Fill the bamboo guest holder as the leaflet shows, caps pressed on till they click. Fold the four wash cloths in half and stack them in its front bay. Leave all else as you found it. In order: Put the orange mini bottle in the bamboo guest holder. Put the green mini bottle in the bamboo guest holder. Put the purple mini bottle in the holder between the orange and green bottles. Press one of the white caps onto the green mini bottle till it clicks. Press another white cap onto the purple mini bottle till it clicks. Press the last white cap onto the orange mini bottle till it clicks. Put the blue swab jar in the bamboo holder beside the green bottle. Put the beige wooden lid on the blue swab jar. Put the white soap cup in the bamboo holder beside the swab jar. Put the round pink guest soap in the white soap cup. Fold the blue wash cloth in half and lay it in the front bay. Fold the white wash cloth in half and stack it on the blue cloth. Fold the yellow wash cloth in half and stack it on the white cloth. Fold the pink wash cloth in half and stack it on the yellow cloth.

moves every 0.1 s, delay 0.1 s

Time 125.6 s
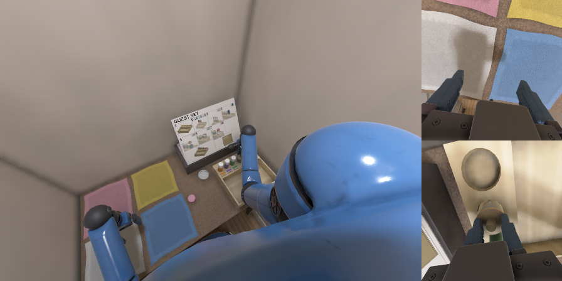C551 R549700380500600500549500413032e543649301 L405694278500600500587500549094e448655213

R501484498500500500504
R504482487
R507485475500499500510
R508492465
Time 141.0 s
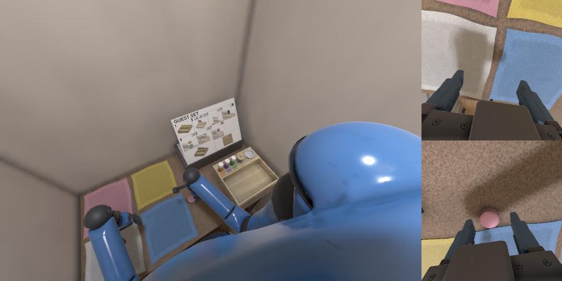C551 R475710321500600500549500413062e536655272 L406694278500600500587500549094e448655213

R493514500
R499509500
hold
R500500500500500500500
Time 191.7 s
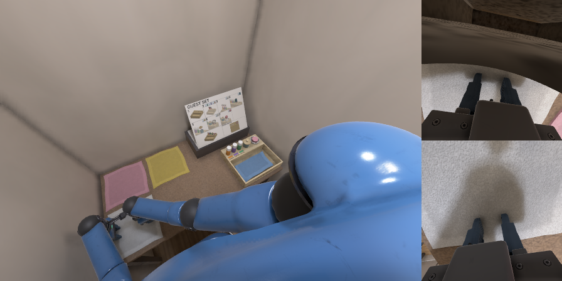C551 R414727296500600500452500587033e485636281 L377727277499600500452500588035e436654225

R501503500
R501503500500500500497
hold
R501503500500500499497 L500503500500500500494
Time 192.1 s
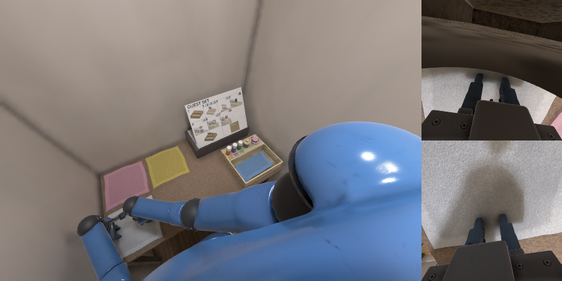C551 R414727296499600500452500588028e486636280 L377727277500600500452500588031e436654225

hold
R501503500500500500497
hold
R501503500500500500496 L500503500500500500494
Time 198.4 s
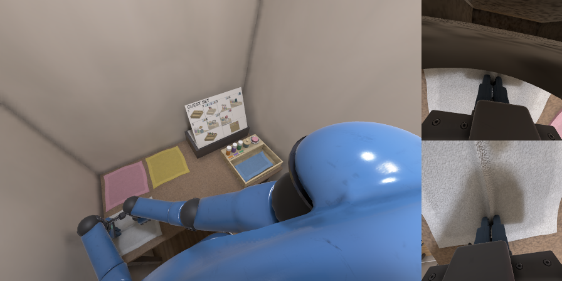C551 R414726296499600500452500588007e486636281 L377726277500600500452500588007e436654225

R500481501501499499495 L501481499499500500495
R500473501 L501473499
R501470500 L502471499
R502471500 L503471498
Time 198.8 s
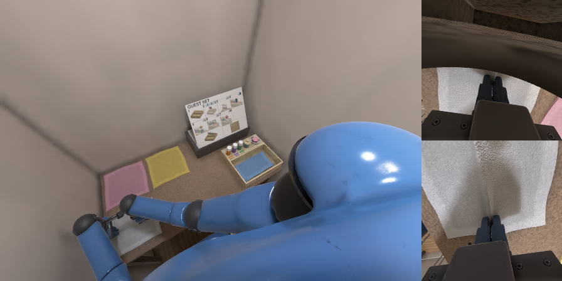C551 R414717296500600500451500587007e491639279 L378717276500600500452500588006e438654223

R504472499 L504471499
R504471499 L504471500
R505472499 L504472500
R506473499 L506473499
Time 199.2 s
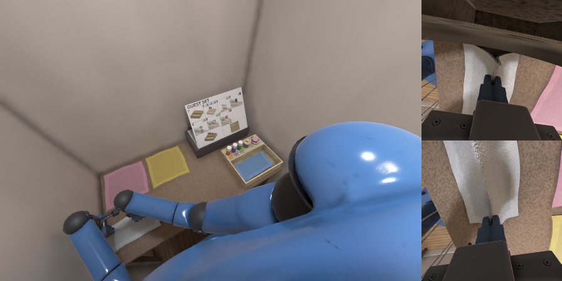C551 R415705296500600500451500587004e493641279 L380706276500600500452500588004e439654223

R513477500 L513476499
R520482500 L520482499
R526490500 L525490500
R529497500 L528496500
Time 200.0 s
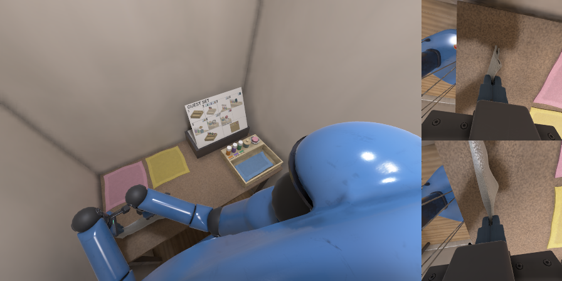C551 R435694296500600500451500587004e513650276 L400694276500600499452501588004e448655214

R529500500 L529500500
R530500501 L529500500
R530499500 L529499500
R529499500 L529499500
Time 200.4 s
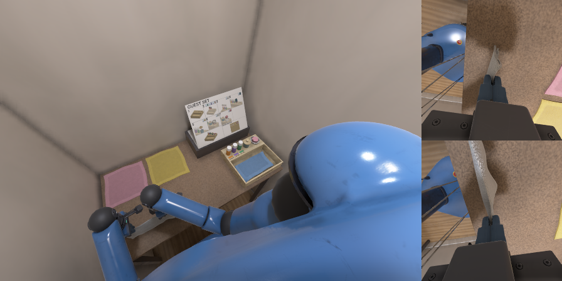C551 R447694296500600500451500587004e522653274 L411694276500600499452501588004e450655209

R526500501 L526500500
R522500500 L522500500
R517500500 L516500500
R512500500 L511500500
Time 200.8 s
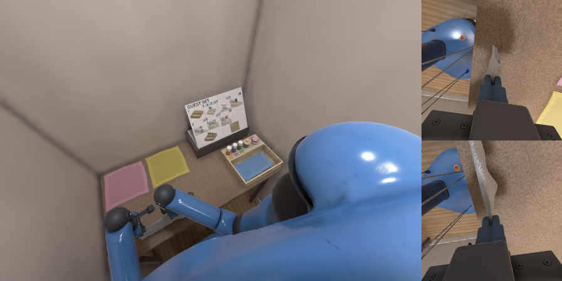C551 R458693296500600500451500587004e532655271 L423694276500600499452500588004e451654204

R506500500 L506500500
hold
hold
hold
hold
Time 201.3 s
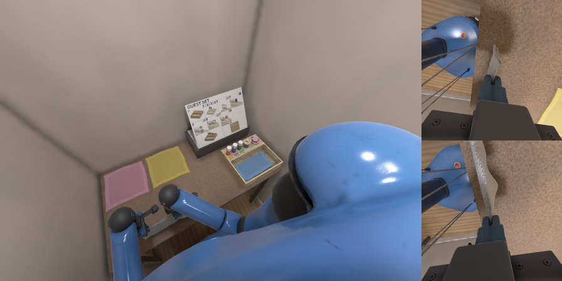C551 R462693296500600500451500587004e535655271 L426694276500600499452501588004e451654203

hold
hold
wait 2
B500498500
B499493500
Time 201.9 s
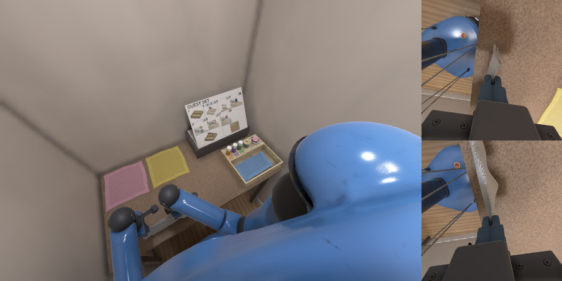C551 R462693296500600500451500587004e535655271 L426694276500600499452501588004e451654203

B497485500
B496478500
B495472500
B493467500
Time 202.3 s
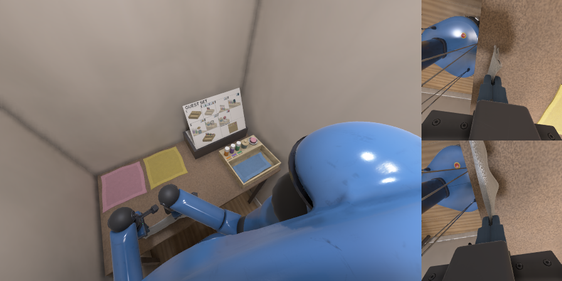C551 R463694296501600501451500587004e536655271 L427694276501600500452501588004e453654203

B492462499
B492457499
L500499500 B492453500
B491451500
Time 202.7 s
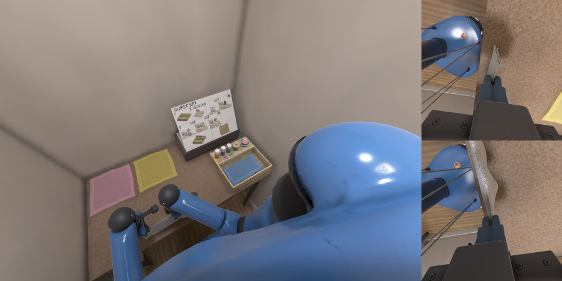C551 R462693296501600500451500587004e538655272 L426694276500600500452501588004e454654204

B490449499
B490448499
B491448500
B491449500
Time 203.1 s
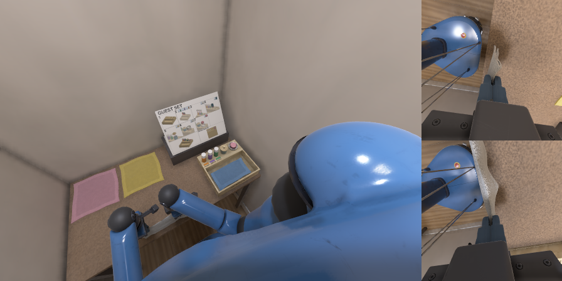C551 R462693296500600500451500587004e537655271 L426694276500600499452501588004e453654204

B490450500
B491453500
B492457499
B493461499
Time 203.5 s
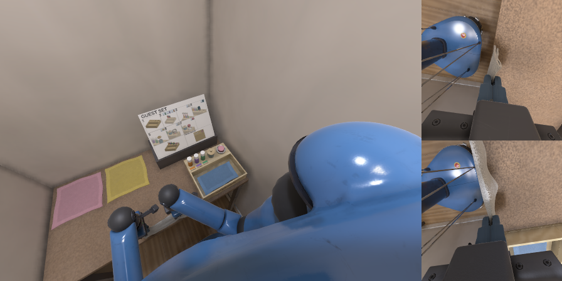C551 R462693296500600500451500587004e536655271 L426694276500600499452501588004e453654204

B494466500
B495471500
B495477500
B497484500
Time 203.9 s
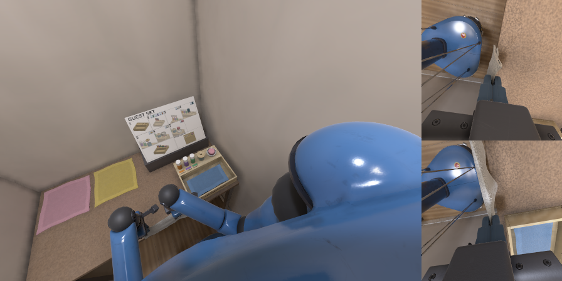C551 R461693296500600500451500587004e534655270 L426694276500600499452501588004e450654203

B499492500
hold
hold
hold
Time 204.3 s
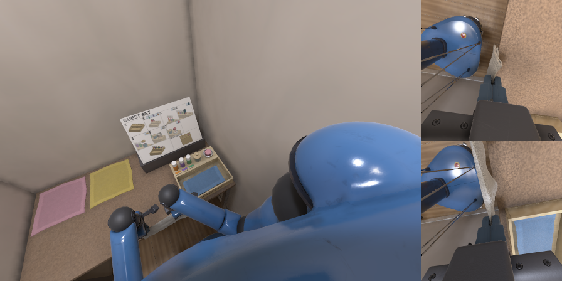C551 R461693296500600500451500587004e534655270 L425694276500600499452501588004e450654203

hold
hold
hold
hold
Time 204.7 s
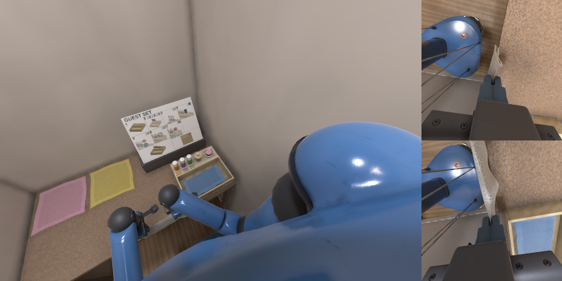C551 R462693296501600500451500587004e535655271 L426694276500600499452501588004e451654203

hold
hold
hold
hold
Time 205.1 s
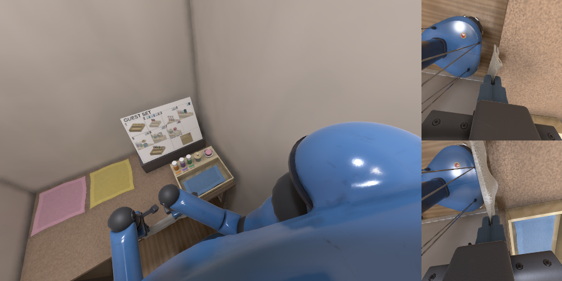C551 R462693296501600500451500587004e535655271 L426694276500600499452501588004e451654203

hold
R506500503 L506500503
R512500507 L512500507
R520501511 L520500511
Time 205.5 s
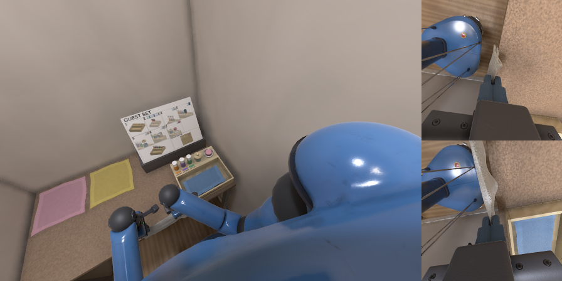C551 R463694297501600500451500587004e535655270 L427694277500600499452501588004e451654203

R526501515 L526501515
R529501516 L529501516
R529501517 L529500516
R529501517 L528501516
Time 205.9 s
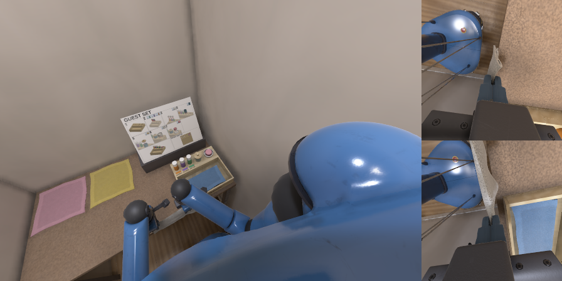C551 R473694303500600500451500587004e542655268 L438694283500600499452501588004e448655206

R528501516 L528501517
R528501516 L529501517
R528501516 L528501516
R529502516 L528501516
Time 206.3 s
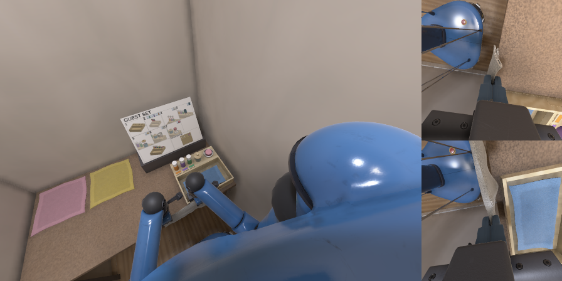C551 R488695311500600500451500587004e549655262 L452695291500600499452501588004e447655215

R529501516 L529500516
R529501516 L529500517
R528501517 L529501517501499500500
R528501517 L528501517
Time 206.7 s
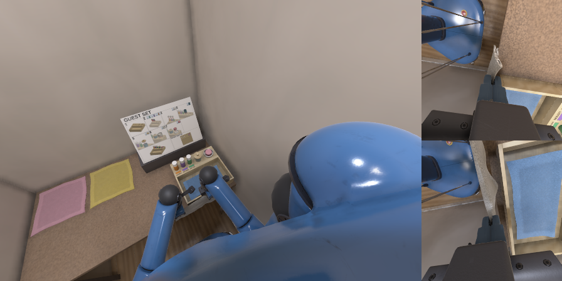C551 R500695318500600500451500587004e549654257 L465695298500600499452500588004e448655223

R529501516 L528501516
R529501516 L528501516500500499500
R527501517 L528501517
R523504520 L524503521
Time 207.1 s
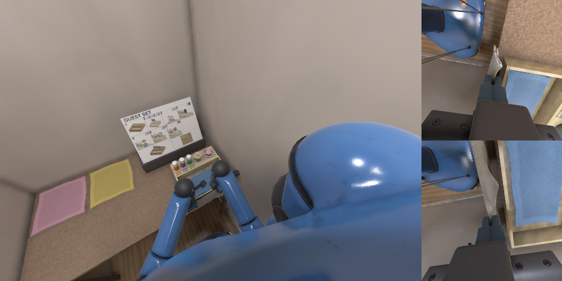C551 R512696325500600500451500587004e547654255 L476696304500600500451500587004e451654230

R518507524 L517506524
R505511526 L505511526
R493513527 L494514527
R487514526 L487514527
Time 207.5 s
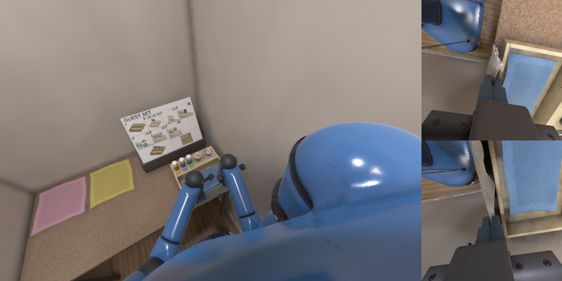C551 R518700336500600500451500587004e542655263 L482700316500600499451501587004e456651243

R486514526 L485514527
R486513526 L485513526
R485512526 L485512526
R485512526 L485513526
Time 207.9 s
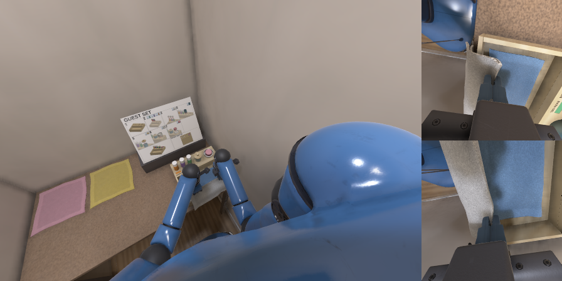C551 R512706348501600500451500587004e538655275 L476706328500600499451501587004e456647252

R486512525 L485513526
R487513522 L487512523
R489513519 L489512518
R493510513 L492510513
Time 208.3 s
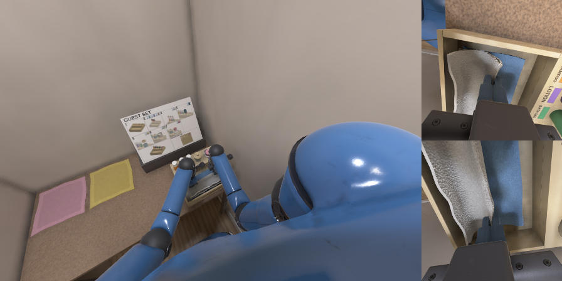C551 R506712358501600500451500587004e534653285 L470712338500600499451501587004e455642261

R495507509 L495507509
R496506507 L496506507
R497505506 L496506506
R496506506 L496506506
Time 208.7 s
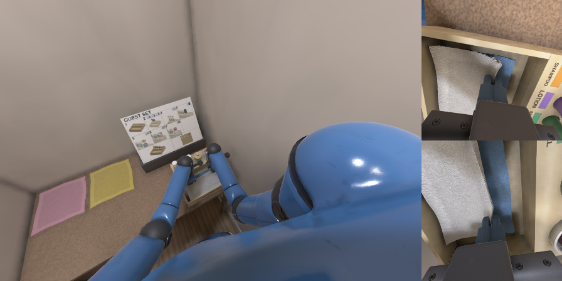C551 R504716363501600500451500587004e532652289 L468716343500600500451500587004e455639266

R496506507 L496506507
R496506507 L496507507
R497506506 L497506506
R498505505 L498505504
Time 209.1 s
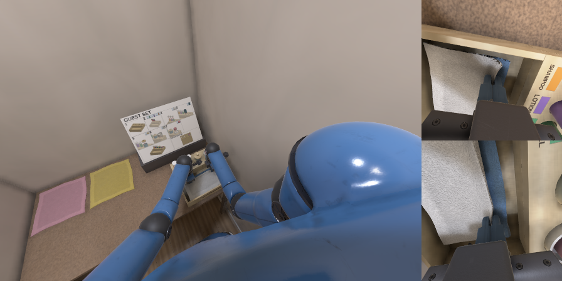C551 R502718365501600500451500587004e531652291 L466719345500600500451500587004e455637270

R498504504 L498504504
R498503502 L498503503
R499502502 L498502502
R499502502 L499502501
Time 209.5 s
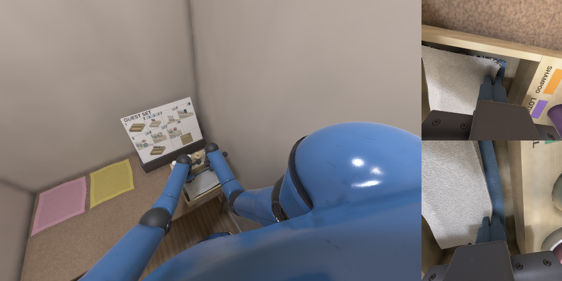C551 R501720367501600500451500587004e530651294 L465720347500600500451501587004e455634273

hold
hold
R500500500
R500500500500500501520 L500500500500500500520
hold
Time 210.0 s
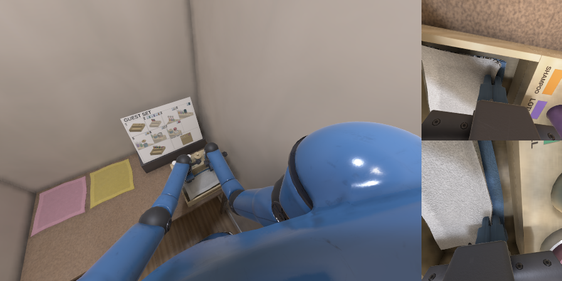C551 R501721368501600500451500587004e530651294 L465721348500600500451500587004e455634274

hold
hold
hold
hold
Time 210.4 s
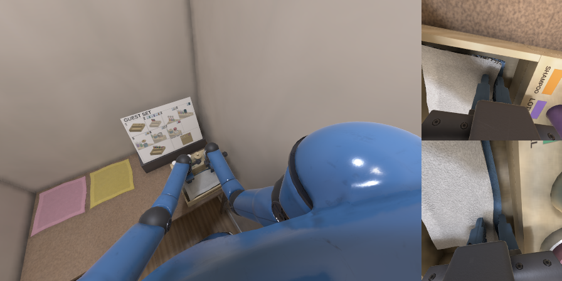C551 R501721368500600500451500587024e530651294 L465721347501600500451501587019e455634273

hold
L500500500
hold
hold
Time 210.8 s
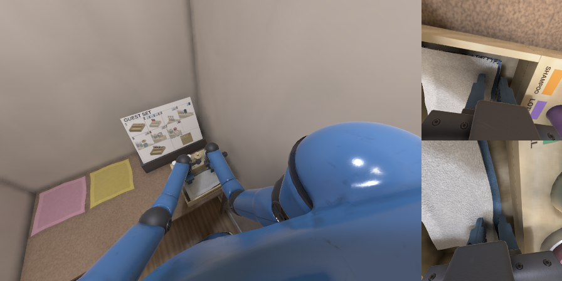C551 R501721368500600500451500587024e530651294 L465721348500600500451500587024e455634274

hold
R500492500 L500492500
R500482501 L500482501
R499470502 L500470502
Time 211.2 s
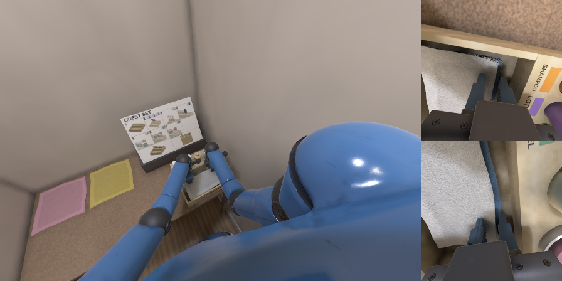C551 R501718368500600500451500587024e530651293 L465718348500600500451501587024e455634273

R497463501 L498463500501500501500
R488470493499500499500 L488470492
R478481483499500499504 L478481483500500500504
R471490477 L470491477499500500500
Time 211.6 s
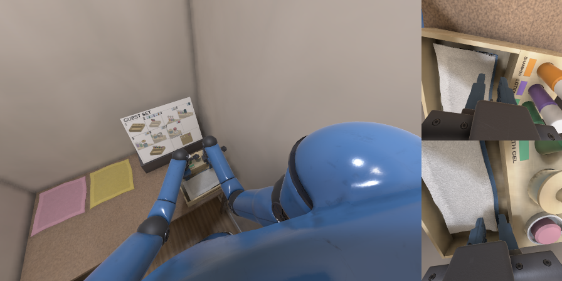C551 R497705366500600500451500587024e529651293 L461705346500600501451499587024e453639267

R467496474500500500506 L466497474499500500506
R467499473 L466499473
R467500473 L467500473
R467499473 L467500473
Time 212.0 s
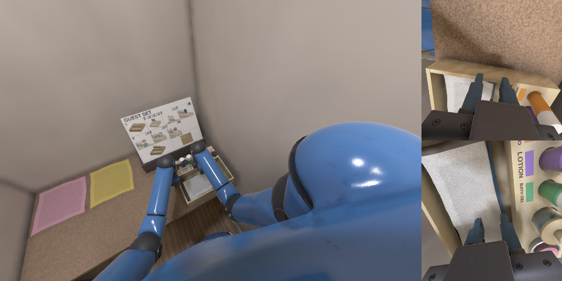C551 R483703355501600500451500587030e528652289 L448703335500600501451500587030e448646256

R468499473499500501505 L467499473500500501505
R468499474 L467499474
R467499474 L467500473
R467499473 L467500473
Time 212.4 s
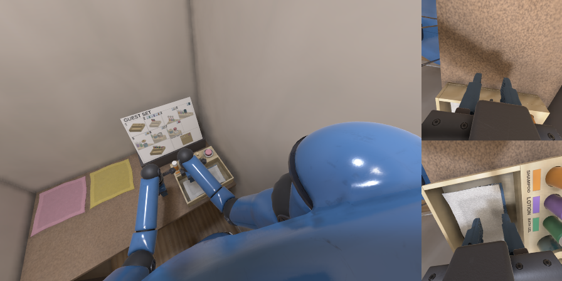C551 R468703343500600500451500587035e524652286 L432703323500600501451499587035e443650244

R467499474500500500504 L467499474499500500504
R470499476 L471499477
R475499480 L475499480
R482499485 L481499485
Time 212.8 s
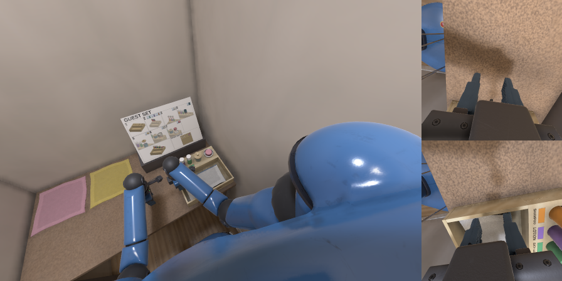C551 R455703332501600500451500587039e519651285 L419703312500600500451500587039e441653236

R488500489 L487500490
R494500495 L494500495
hold
hold
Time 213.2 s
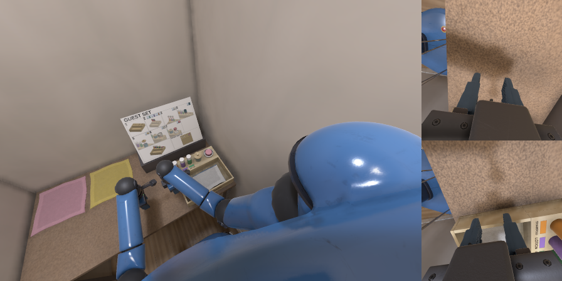C551 R450703328501600500451500587039e516650284 L414703308500600500451500587039e441653233

hold
hold
R500500499 L500500499 B502505500
B507514500
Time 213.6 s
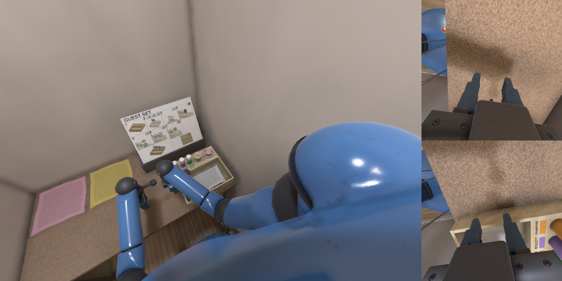C551 R450703328500600500451500587039e516650284 L414703308500600500451500587039e441653233

B511524500
B515533501
B519541501
B523548501
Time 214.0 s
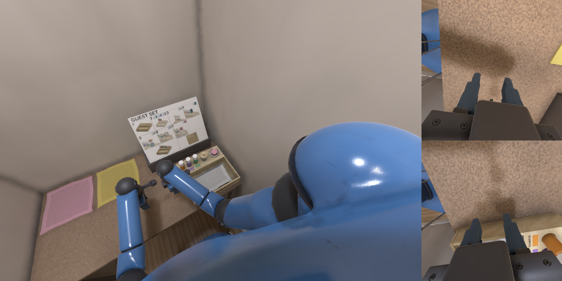C551 R449703328500600500451500587039e517650284 L413702308499600500451500587039e442653233

B525553501
B526556500
B527557500
B528558501
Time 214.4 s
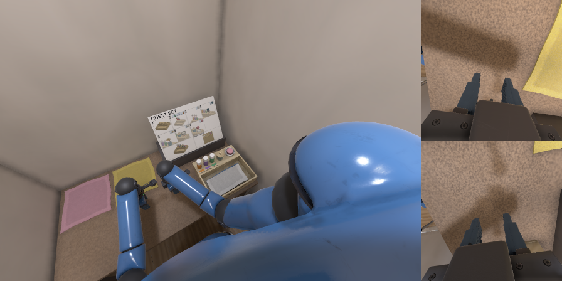C551 R450703328500600500451500587039e520650285 L414703308500600500451500587039e444653233

B527557501
B525554501
B523550501
B520543501
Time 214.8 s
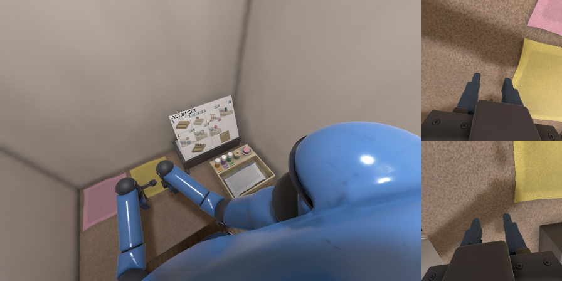C551 R450703328501600500451501587039e517650284 L415703308500600500451500587039e442653233

B517536500
B513527500
B508517500
B504507501
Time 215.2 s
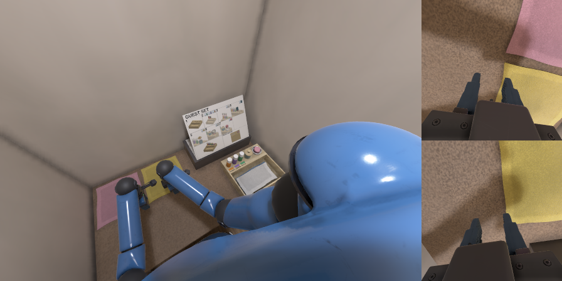C551 R450703328501600500451501587039e518650284 L415703308500600500451500587039e442653233

hold
hold
hold
hold
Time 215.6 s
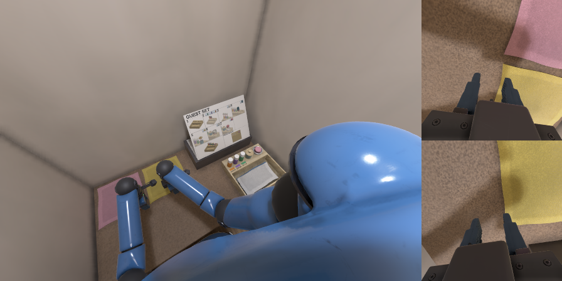C551 R449703328500600500451500587039e515650284 L414702308500600500451500587039e440653232

hold
hold
hold
hold
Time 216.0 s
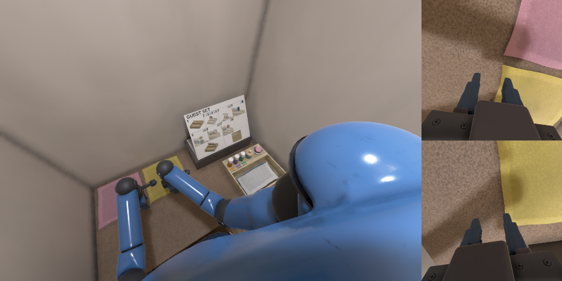C551 R450703328500600500451501587039e517650284 L414703308500600500451500587039e441653233

hold
R501503500e500504500 L501503500e500504500
R500511500e500511500 L500511500e500511500
R499519500e500518500 L499519500e500518500
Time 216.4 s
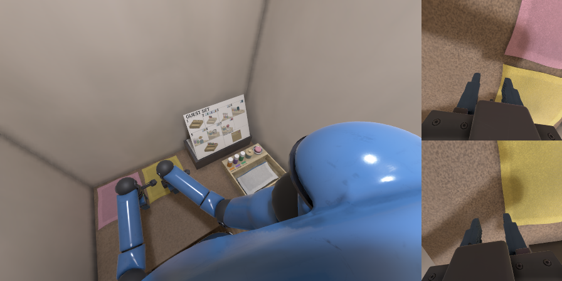C551 R450703328500600500451500587039e516650284 L414703308500600500451500587039e440653233

R499524500e500521500 L499524500e500521500
R500525500e500521500 L500525500e500521499
R501522500e500520500 L500521500e500520500
R501515500e500520500 L501515500e500520500
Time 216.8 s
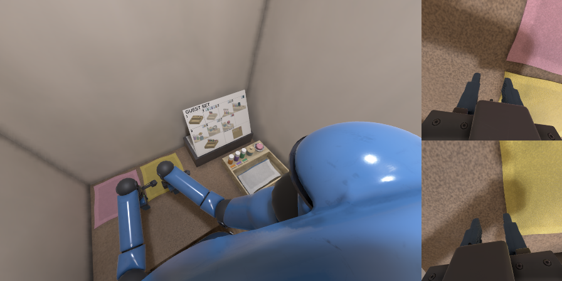C551 R450705328500600500451501587039e516650284 L414704308500600500451500587039e441653232

R500507499e500514500 L500507500e500514501
hold
L500500500
hold
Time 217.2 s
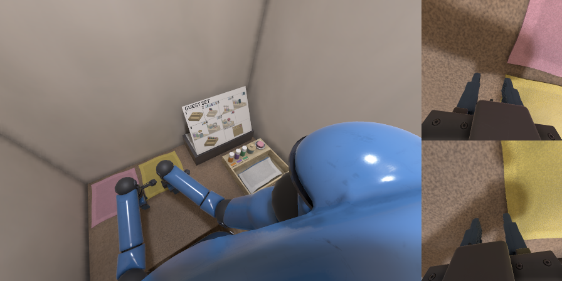C551 R450703328500600500451500587039e516650284 L414703308500600500451500587039e441653233

hold
R500500507 L499500506
R498500514 L498500514
R496501523 L496500523
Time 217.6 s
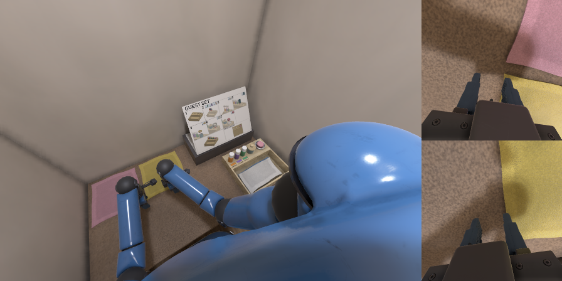C551 R449703330500600500451500587039e516650285 L414703310500600500451500587039e440653234

R495501529 L495501530
R496500532 L494501533
R496500533 L494500533
R495500532 L494500533
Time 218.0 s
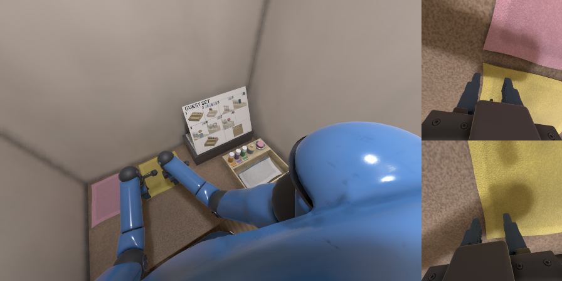C551 R448703342500600499451501587039e511647292 L411703323500600500451500587039e437650245

R495500531 L495500533
R495501532501501501500 L495500532
R495502531 L494501532
R494504527 L492504528
